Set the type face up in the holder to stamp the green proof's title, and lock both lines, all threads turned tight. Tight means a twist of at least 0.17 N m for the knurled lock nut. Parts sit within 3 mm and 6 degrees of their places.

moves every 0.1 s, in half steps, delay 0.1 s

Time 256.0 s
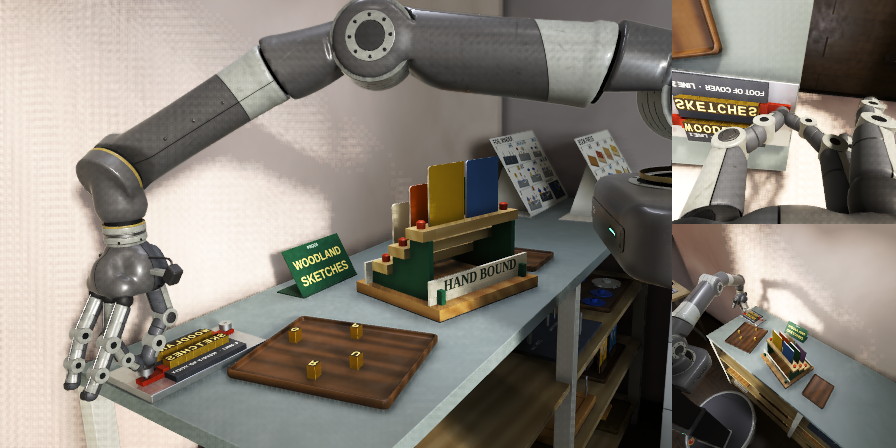C512 R425591451500600501436501423000t500488676i530605672m500510679r470594677e516485440

R498502503499600502500
R498502503500600500500
R498502503500602500500
R498502503501602503500
R499502504501602503500
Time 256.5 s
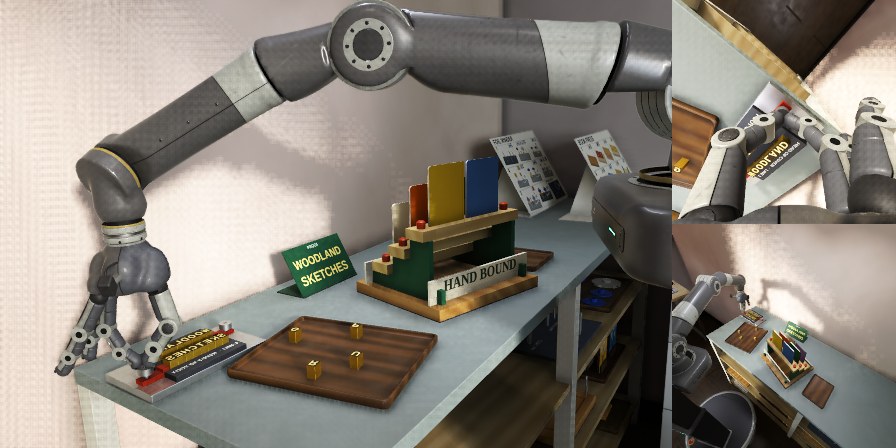C512 R425591451501600500401501511000t500488676i530605672m500510679r470594677e515486436

R501502503500600500500
R501502503500600500500
R501502503502602501500
R501502503502602501500
R502502501502602501500
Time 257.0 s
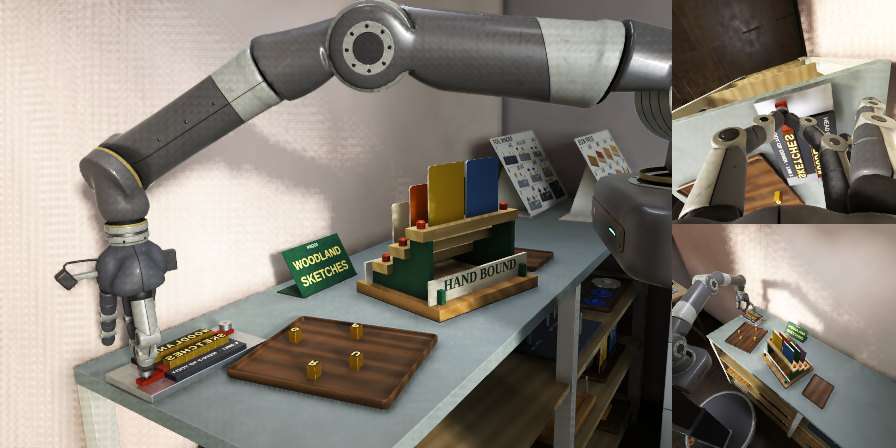C512 R425591452500600500454500589000t500488676i530605672m500510679r470594677e515486432

R502502501502602501500
R502502501500602500500
R502502501501600498500
R500502500501600498500
R501502498502602501500
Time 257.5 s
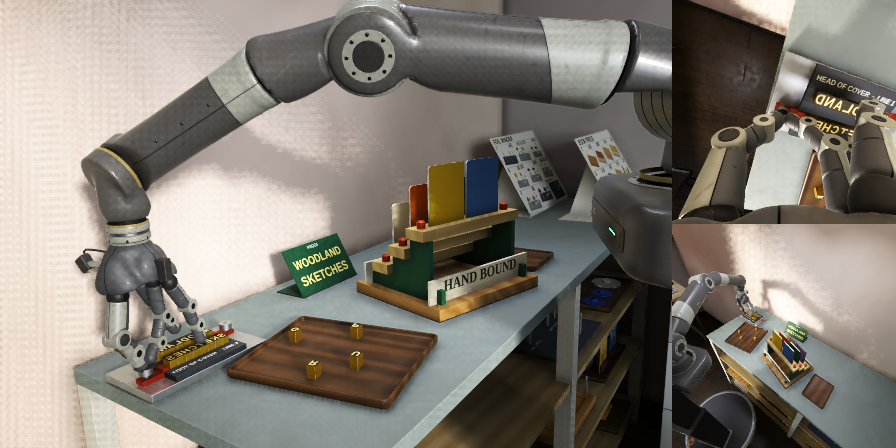C512 R426592452501600500548500588000t500488676i530605672m500510679r470594677e514486427

R501502498502602501500
R501502498501602498500
R501504498501600498500i500504498
R500504500500590500500t500507496i500505496m500487494r500505497
R500502500500574500500t500500498i500509493m500496497r500516491
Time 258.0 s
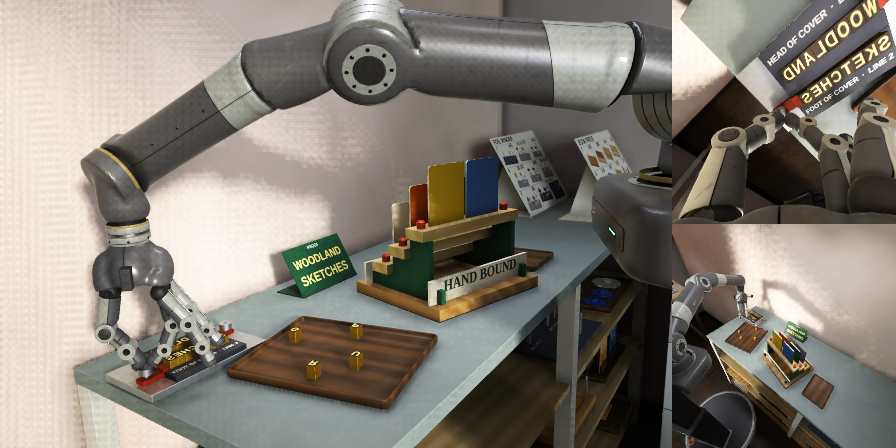C512 R426592451500600500600500502000t500488676i530607671m500510679r470595676e514489421

R497500501500546500500t500494500i500515488m500505499r500521488
R494498501500518500500t500493500i500514490m500507500r500521486
R497496501t500493501i500511491m500507500r500517488
R500498500
Rm500501500
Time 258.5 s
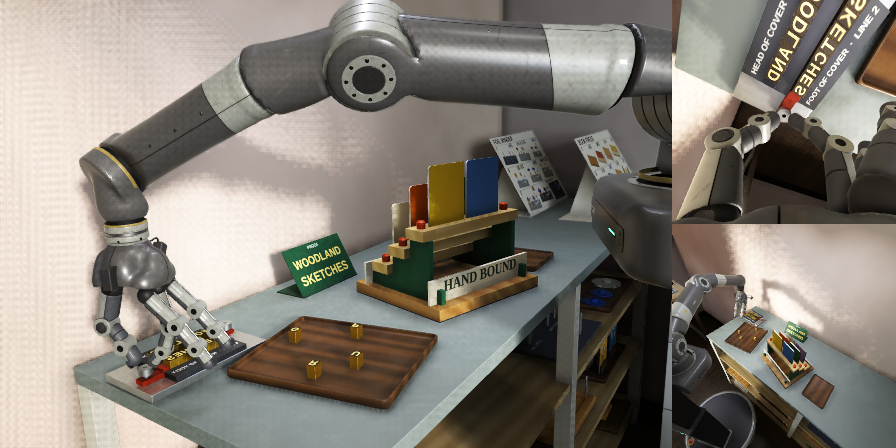C512 R426591451501600500598499481011t500482676i530623658m500517678r470621660e513490420

hold
hold
R502500501501480498500
R503500502499450497500
R503500502499424497500
R503500502501406498500
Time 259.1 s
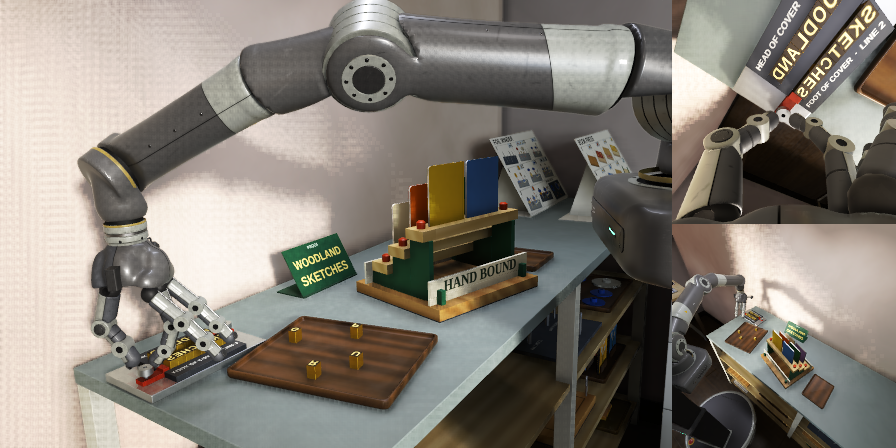C512 R426591452502600500600498507013t500481676i530625657m500517678r470624657e513490422

R502498501500396500500
R499498502500394500500
R498500503500394500500
R499500502500394500500
R497498501500394500500
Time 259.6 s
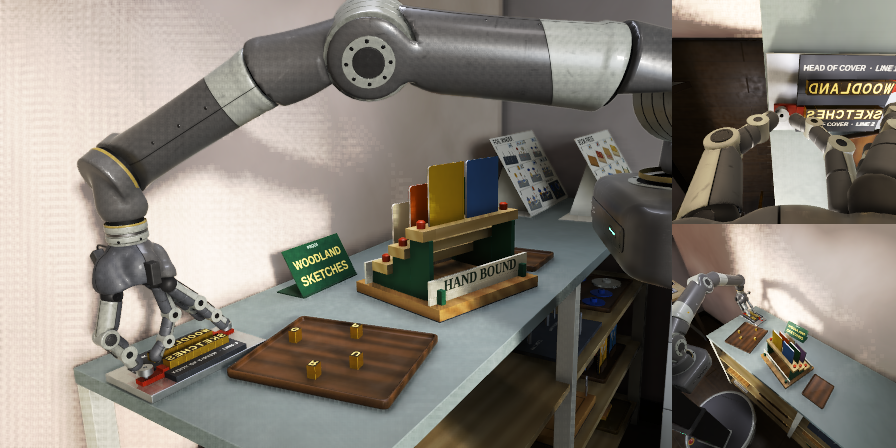C512 R426591452501600502557498582013t500481676i530625657m500517678r470624657e514487425

R497498501500394500500
R497500501500396500500
R497500501500396500500
R498500499500398500500
R498500499500400500500
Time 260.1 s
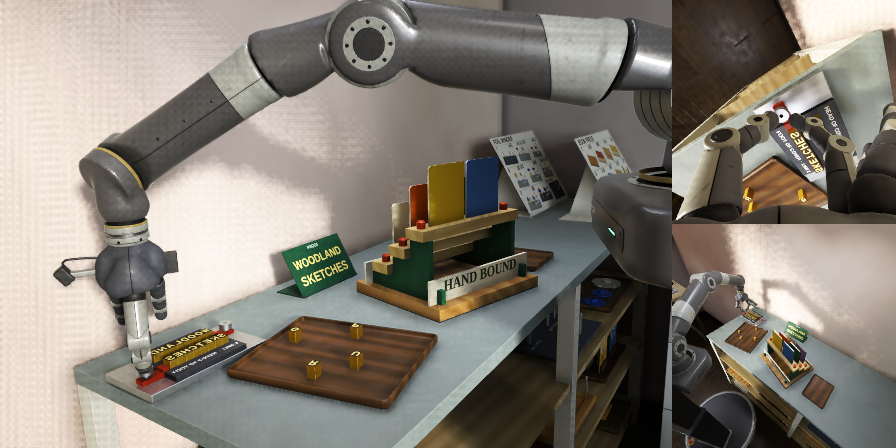C512 R425591452499600502459497591013t500481676i530625657m500517678r470624657e515484430

R498500499500400500500
R499500497500400500500
R501500496500398500500
R501500498500398500500
R501500498501400498500
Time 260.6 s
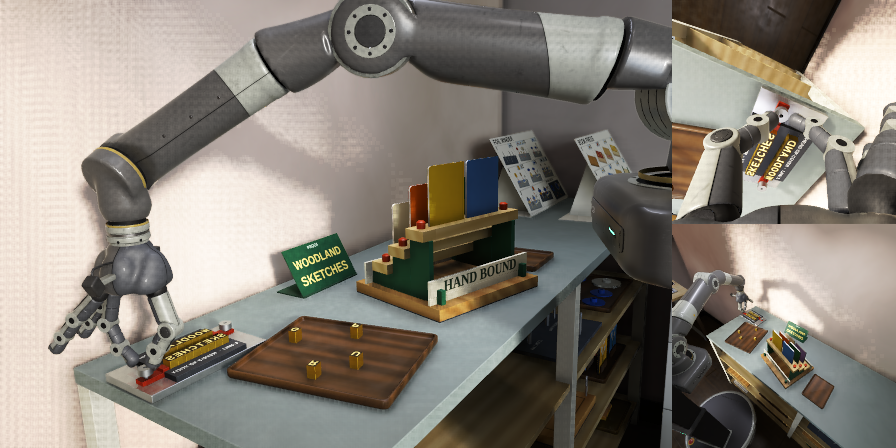C512 R425591451497600500400497507013t500481676i530625657m500517678r470624657e516482437

R500500500501400498500
R501500498498400499500
R501500498498400499500
R501500498500402500500
R503500499500404500500
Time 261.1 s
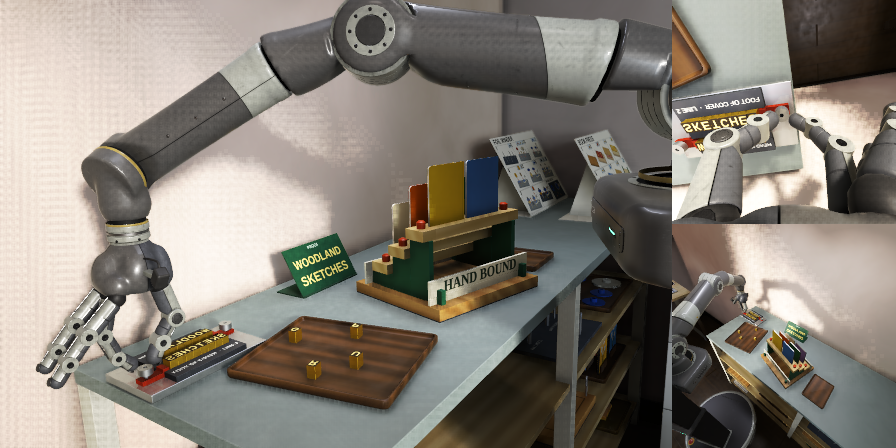C512 R425591451499600498438498422013t500481676i530625657m500517678r470624657e517484442

R504500498500404500500
R503500499500402500500
R502502501500402500500
R502502501500404500500
R502504501500410500500t500505500m500495500
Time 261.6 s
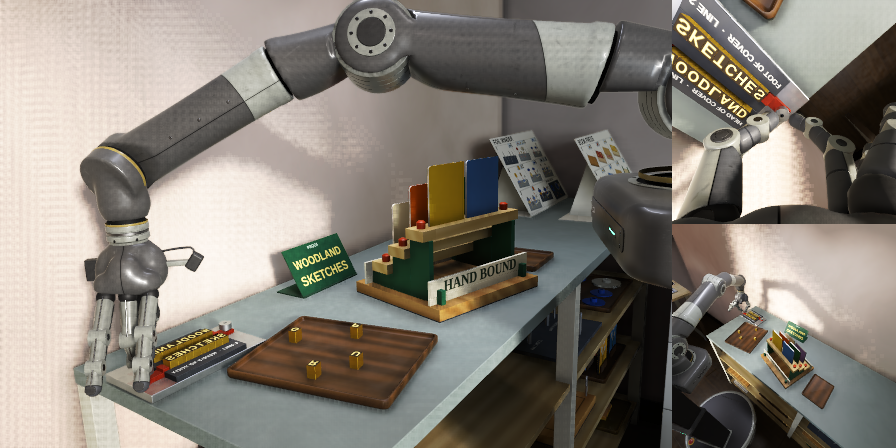C512 R426592450501600498527498404013t500481676i530625657m500517678r470624657e517486445

R502502501500422500500
R503502499500446500500t500505500m500495500
Rt500506500m500495500
R501502498500512500500t500506500m500495500
R499502497500542500500t500507499m500494500
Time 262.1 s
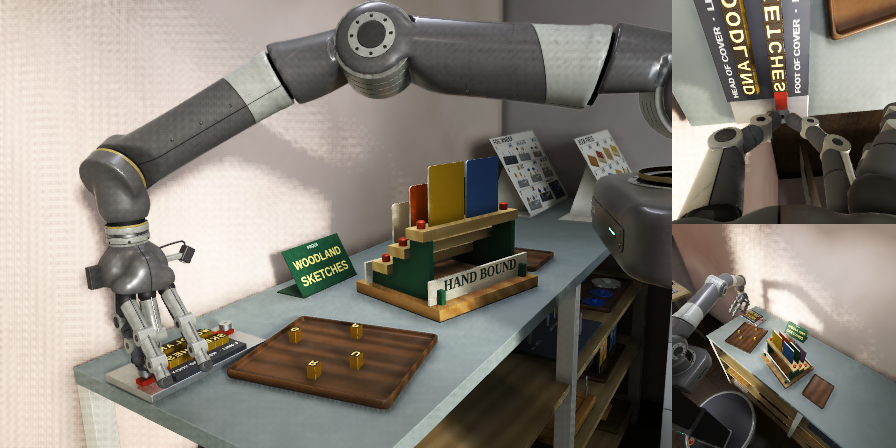C512 R426592451501600499570498429004t500484677i530625657m500512678r470624657e517487446

R499504497498566499500t500505498i500499501m500495498
R499504497498586499500t500506497i500494505m500490495r500494505
R498504499500596500500t500509495i500493506m500485492r500493506
R498504499500600500500i500492506r500492506
R497504501500600500500i500492506r500492506
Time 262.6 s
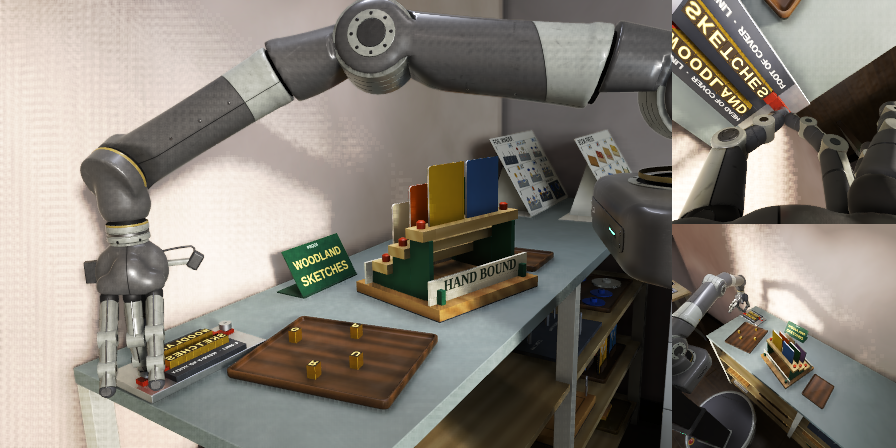C512 R426592451500600498513498401000t500488676i530620660m500510678r470620661e517485444

R497504501500598500500i500492506r500492506
R497504501500598500500i500492505r500492505
R496504502500600500500i500492505r500492505
R496504502500600500500i500492505r500492505
R498504503499600502500i500492505r500492505
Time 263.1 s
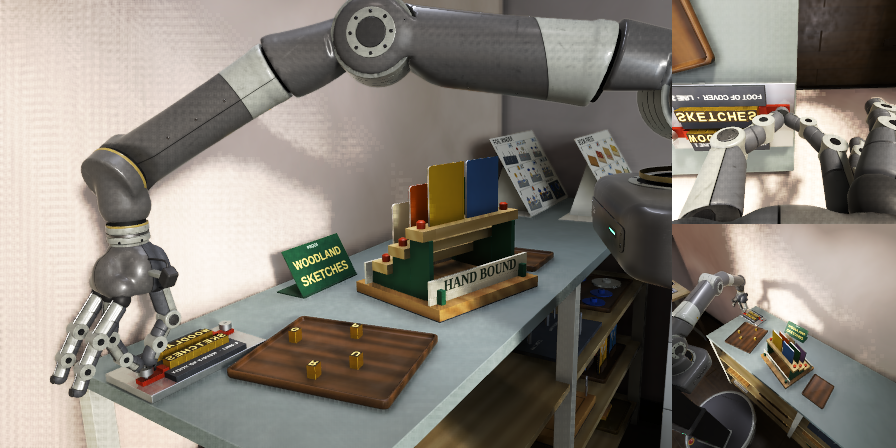C512 R425592451499600499427498432000t500488676i530608669m500510678r470608669e516484440

R498504503499602502500i500492505r500492505
R498504503500604500500i500492504r500493504
R498504503500602500500
R501504503502602501500
R501504503502604501500i500497501r500499500
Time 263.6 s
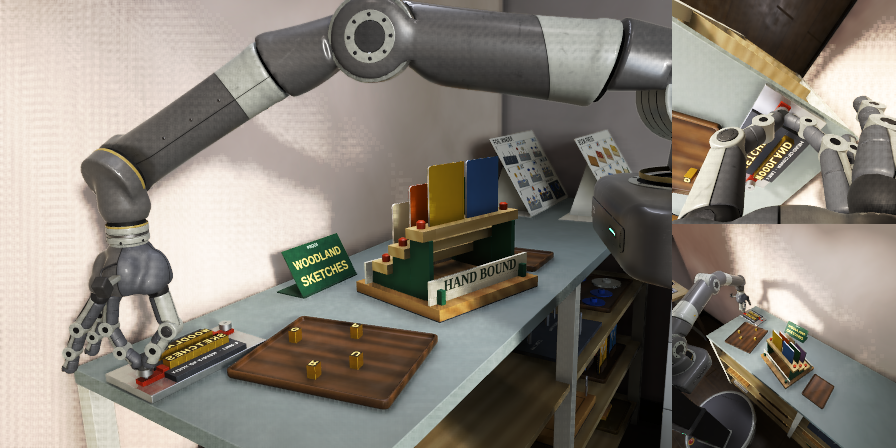C512 R425592451498600500405498532000t500488676i530597675m500510678r470598676e515484434

R501504503500604500500
R501504503500604500500
R502504504502604501500r500498501
R503504502502604501500
R503504502500604500500
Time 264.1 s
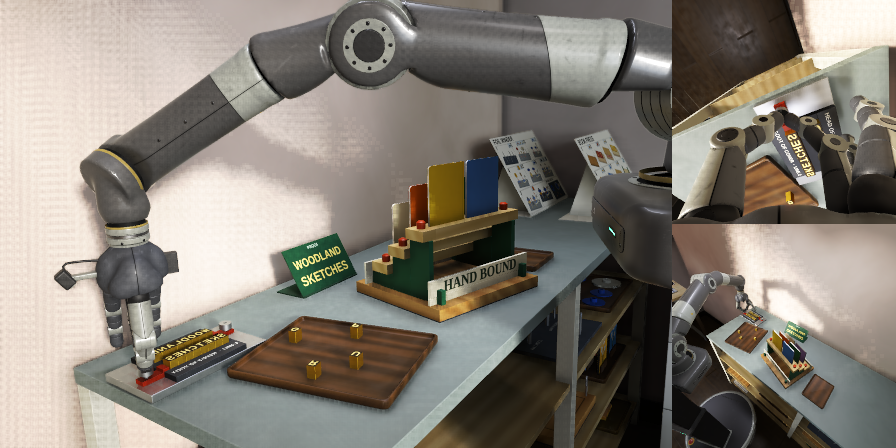C512 R425592452499600502465498594000t500488676i530594676m500510678r470596676e515485429

R502504501501604498500
R502504501501604498500
R503504499500604500500
R503504499500604500500
R503504499501604498500
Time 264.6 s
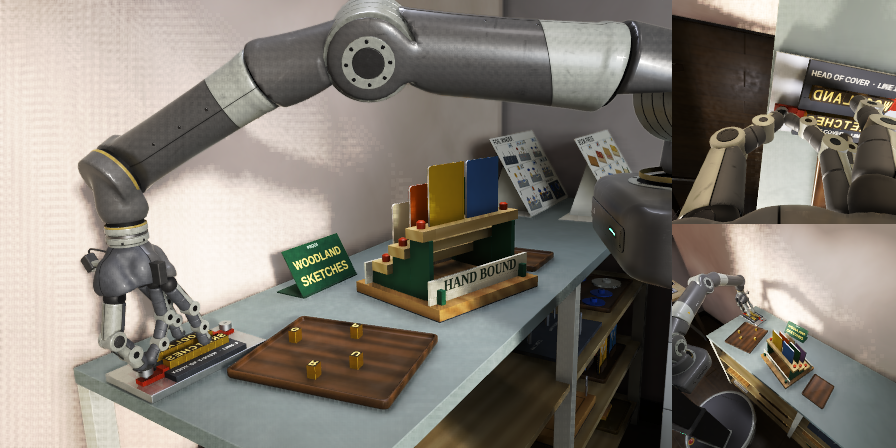C512 R426592452501600501559498580000t500488675i530594676m500510678r470595677e514488425

R501504498501602498500
R501504498500590500500t500507497i500506498m500489495r500506497
R501504498500574500500t500500499i500516492m500498498r500516491
R500502500501546498500t500494500i500525485m500506499r500521488
R497498501t500493500i500521486m500507500r500516490
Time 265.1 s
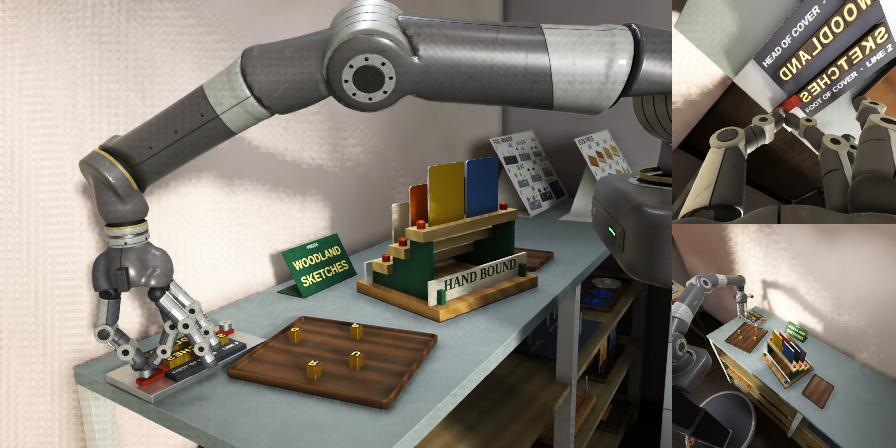C512 R426592451502600500600498505000t500488675i530601674m500510678r470600674e513490422

Rt500492501i500513490m500508501r500514489
Ri500507494m500504501r500510492
Rt500498500i500504496
Ri500505496r500509492
Rt500501500r500505496
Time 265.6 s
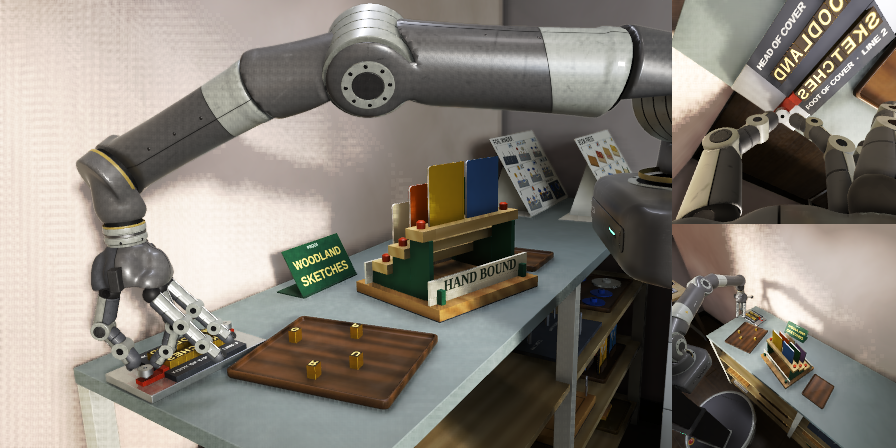C512 R426592451503600500600497498014t500480676i530622659m500517678r470620661e513491422

R500498500500478500500
R502498501500450500500i500501499
R503498502499424502500
R503500502500406500500
R499498502500400500500
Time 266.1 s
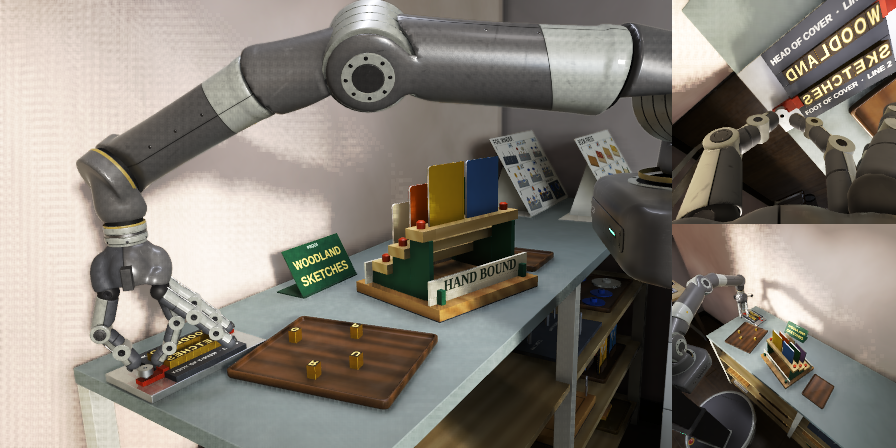C512 R426592452502600501594498533013t500481676i530625657m500517678r470625657e513489422

R496500502500398500500
R499500502500398500500
R499500502500398500500
R499498502500398500500
R497498501500398500500
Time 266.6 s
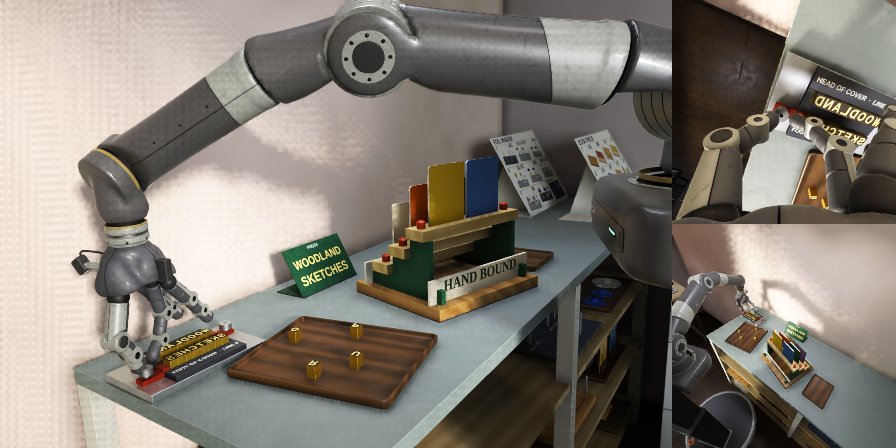C512 R426592452501600502525497597013t500481676i530625657m500517678r470625657e514486426

R497500501500398500500
R498500499500398500500
R498500499500398500500
R498498499500398500500
R499500497500398500500
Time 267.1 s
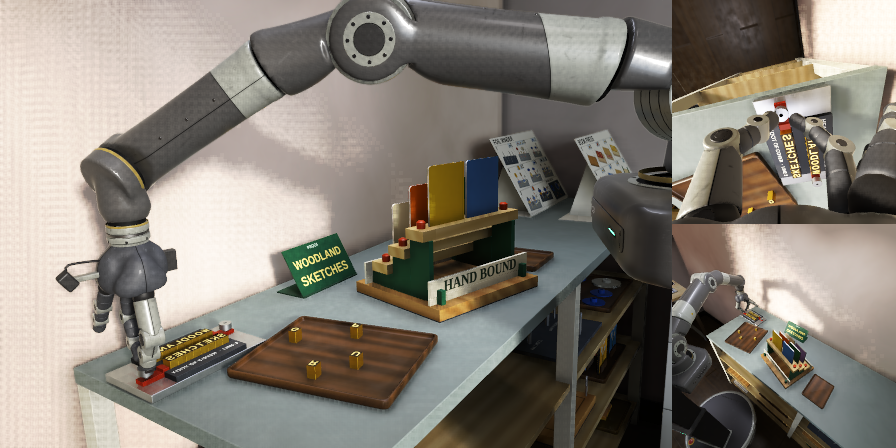C512 R425591452498600502425497566013t500481676i530625657m500517678r470625657e515483433

R499500497500398500500
R499500497501398498500
R499500497501398498500
R501500498498400499500
R501500498498400499500
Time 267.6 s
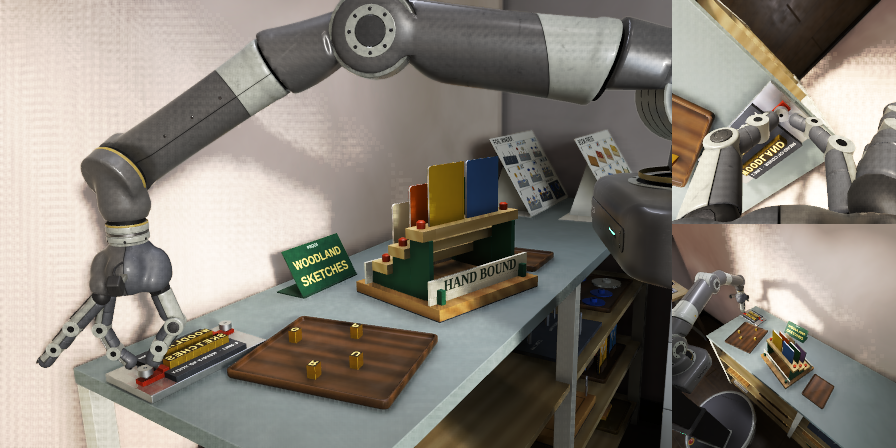C512 R425591451498600500401498483013t500481676i530625657m500517678r470625657e516483437

R503500499500402500500
R502500497500402500500
R501500498500404500500
R503500499500404500500
R504500501500402500500e501508520
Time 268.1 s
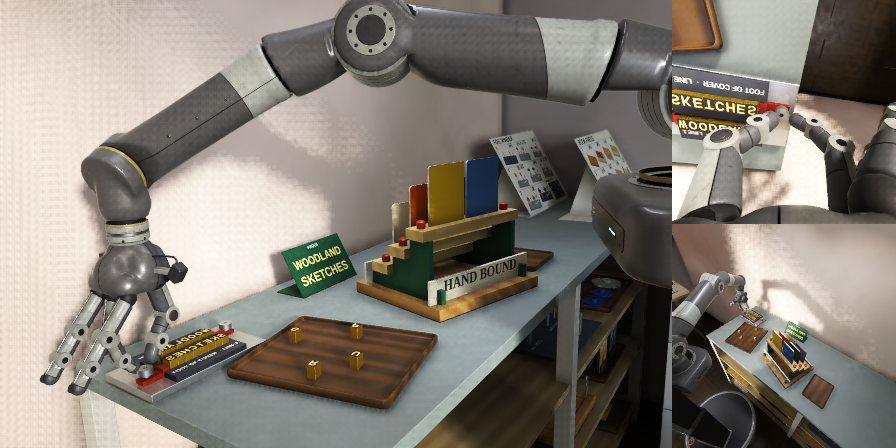C512 R425591450499600498456498410013t500481676i530625657m500517678r470625657e517484442

R504502501500400500500e504516534
R503504499500396500500e505528547
R501504503500402500500t500504500m500495500e507528540
R501502503500420500500
R502502501500446500500t500504500m500495500
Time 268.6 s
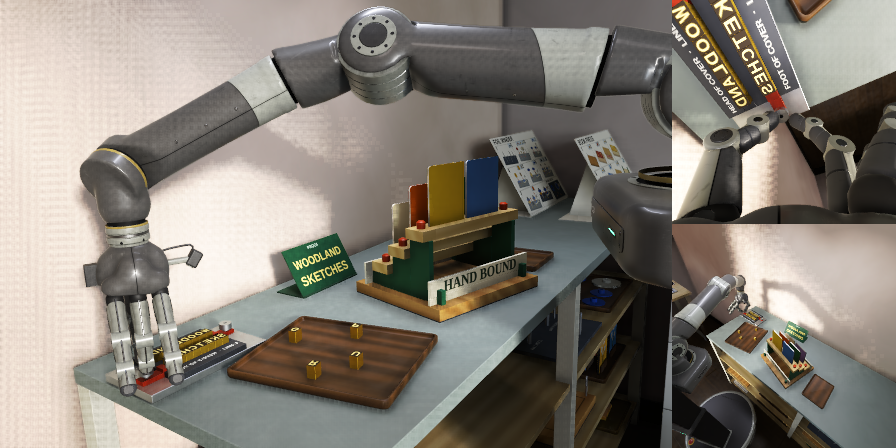C512 R426592451501600498549498413012t500482676i530625657m500517678r470625657e518489451

R501502498t500505500m500495500
R501502498500512500500m500495500
R499502497500542500500t500505500m500495500
R499504497500568500500t500505500
R499504497500590500500t500502499m500496498r500499501e493484474
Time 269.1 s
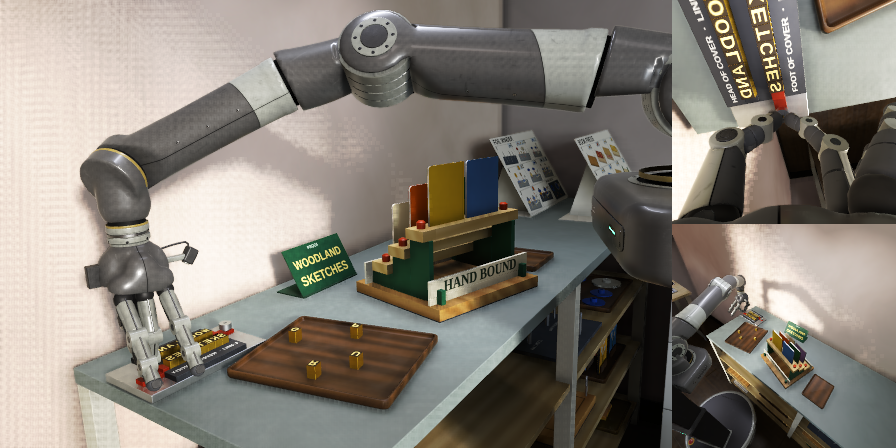C512 R426592451501600498552498415000t500487676i530625657m500510679r470625657e518489451

R498504499498602499500t500504498i500496504m500491496r500496503e489480452
R497504501500604500500t500508496i500493506m500485493r500493506e489484452
R497504501500602500500t500509496i500493506m500484493r500493506
R496504502500598500500i500492506r500492506
R496504502500598500500i500492506r500492506
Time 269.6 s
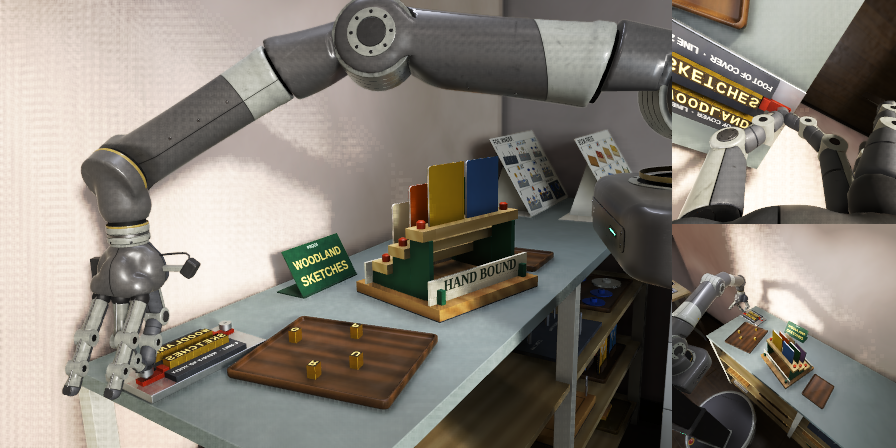C512 R426592450499600498462498408000t500487676i530619662m500510679r470618662e517485442

R498504503500602500500i500492506r500492506
R498504503500602500500i500492505r500492505
R498504503500604500500i500492505r500492505
R499504504502604501500i500492505r500492505
R499504504502604501500i500492505r500492505
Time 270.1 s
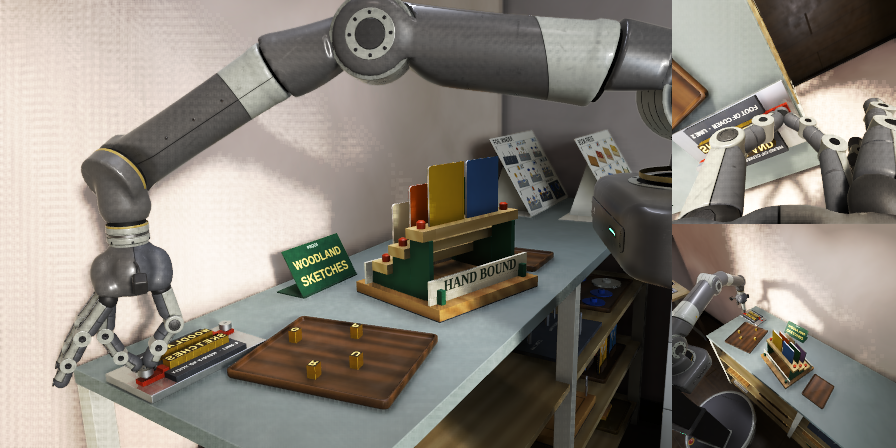C512 R425592451498600499405498470000t500487676i530607670m500510679r470607670e516484438

R499504504500604500500
R499504504500604500500
R502504504502602501500
R502504504502602501500
R502504504500604500500
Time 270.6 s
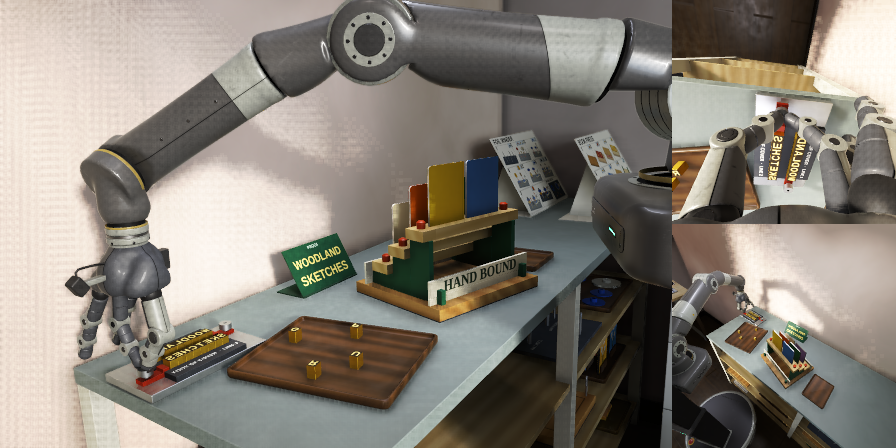C512 R425592452498600502428498570000t500487676i530600675m500510679r470599675e515484431

R503504502500606500500
R503504502500606500500
R504504501500608500500
R504504501501610498500
R503504499501610498500
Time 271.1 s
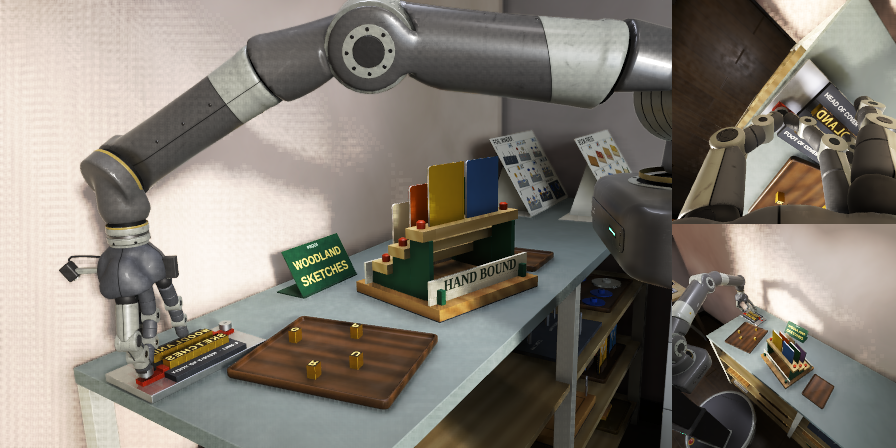C512 R426592452500600502510498599000t500487676i530600675m500509679r470599675e514486427

R503504499501608498500
R503504499500608500500
R504504498500608500500
R501504498501600498500t500508496i500503498m500487493r500503498
R501504498501582498500t500502498i500512493m500495496r500512493
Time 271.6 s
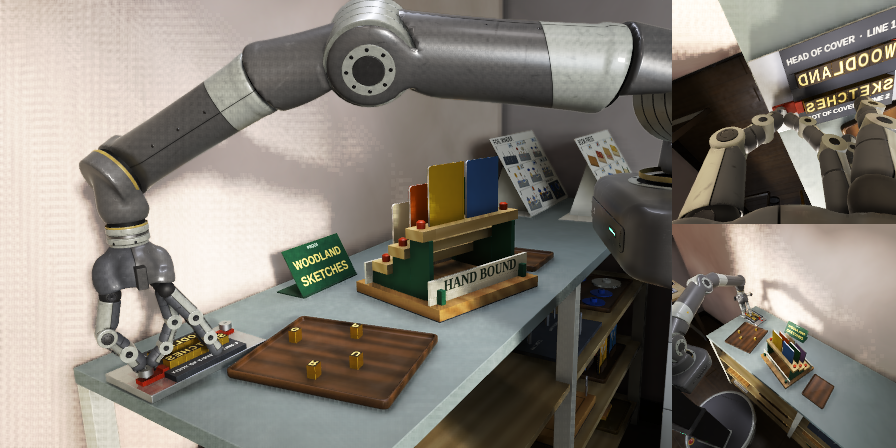C512 R426592452502600501591498542000t500487676i530600675m500509679r470599675e514489423

R498502499500554500500t500496500i500519487m500504499r500519487
R497500501500524500500t500494500m500507500r500516489
R497496501t500493501i500510492m500508500r500512491
Rt500493501i500510492m500505500r500510492
R498498499t500497500i500507494m500502500
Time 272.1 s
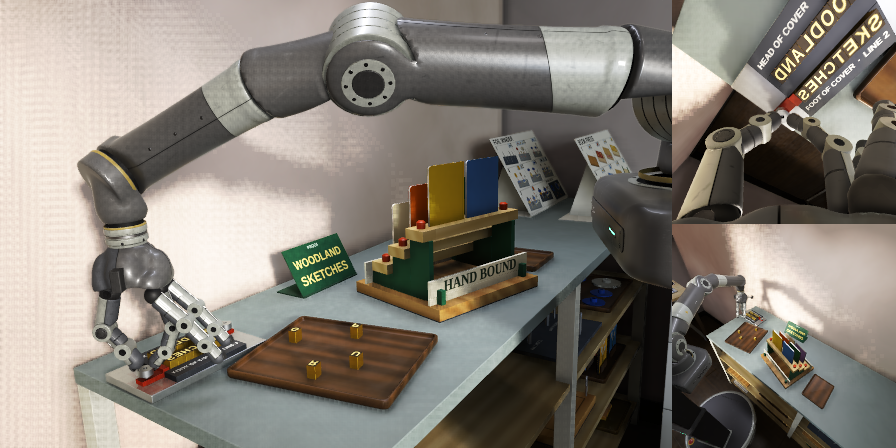C512 R426592451502600500600498501009t500483675i530618663m500515678r470618662e513491422

Rt500499500
Rt500501500
R502500501500486500500i500503497
R503498502500460500500
R503498502500432500500
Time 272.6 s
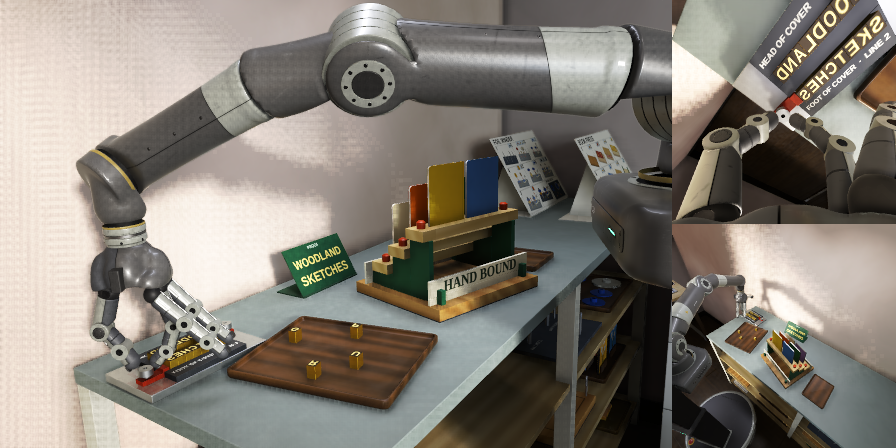C512 R426592451502600500600498505013t500480676i530621660m500517678r470625657e513491422

R502498501500408500500
R499500502500396500500
R498500503500394500500
R499500502500394500500
R499500502500394500500
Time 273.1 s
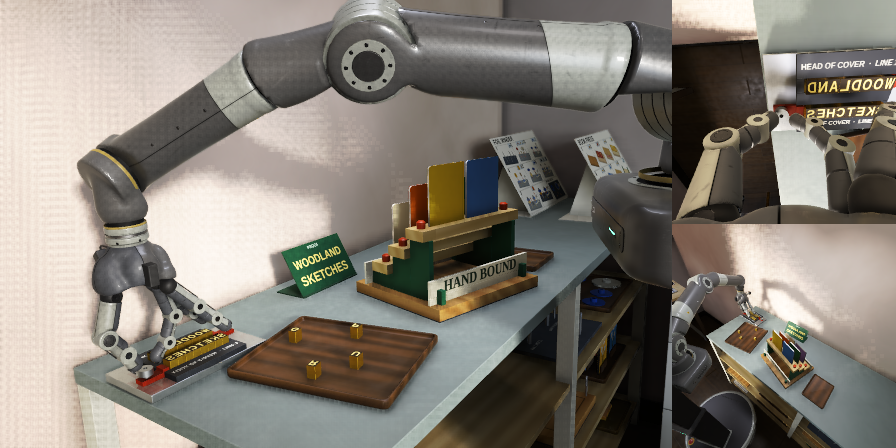C512 R426592452501600502561497579013t500481676i530622659m500517678r470625657e514488425

R497498501500394500500
R496498499500394500500
R498500499500394500500
R498500499500396500500
R498500499500400500500
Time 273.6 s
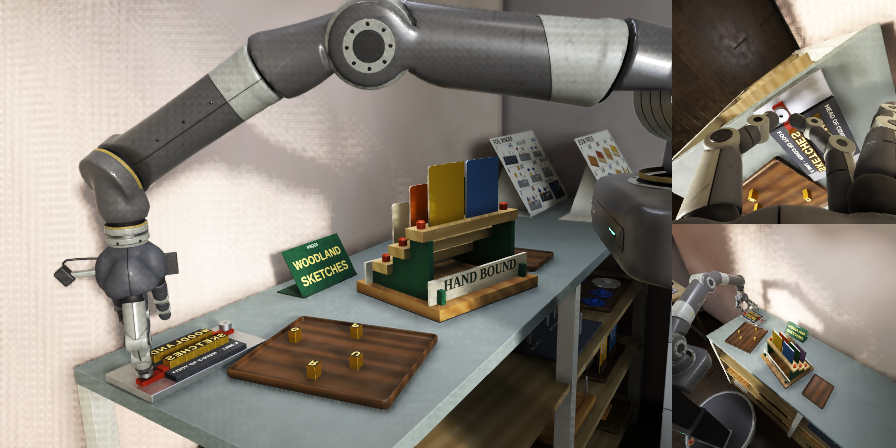C512 R425592452499600502454497589013t500481676i530622659m500517678r470625657e515484430

R498500499500400500500
R498500499500398500500
R499498497500398500500
R501500498501398498500
R501500498501398498500
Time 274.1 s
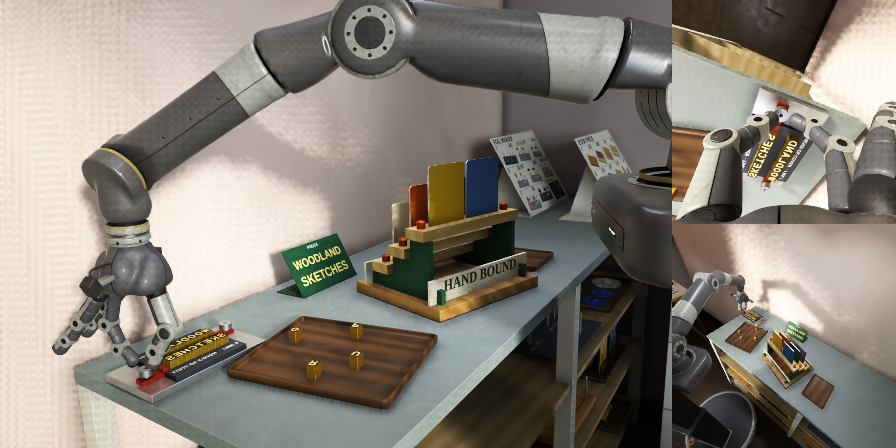C512 R425592451497600501402497521013t500481676i530622659m500517678r470625657e516483435

R501500498498400499500
R501500498498400499500
R503500499500400500500
R502500497500400500500
R501500498500402500500
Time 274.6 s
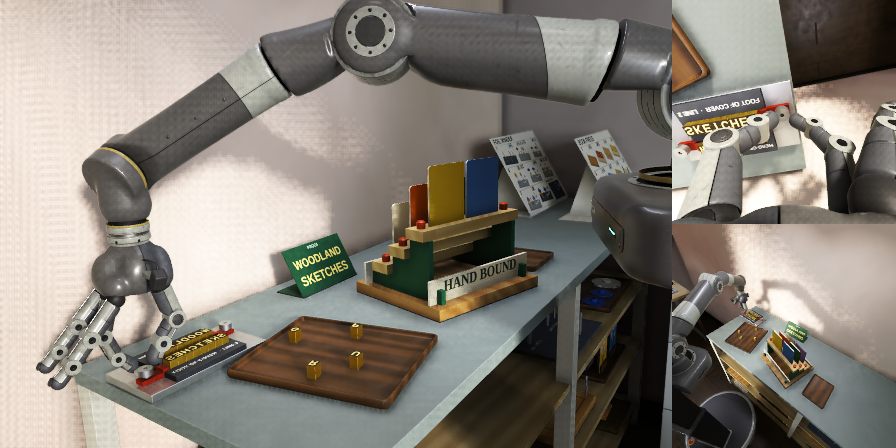C512 R425592451498600498428498431013t500481676i530622659m500517678r470625657e516484441

R503500499500404500500
R503500499500404500500
R504502501500400500500e504512527
R503504499500396500500i500502498e507522540
R502504504500406500500t500505500m500496500e506524538
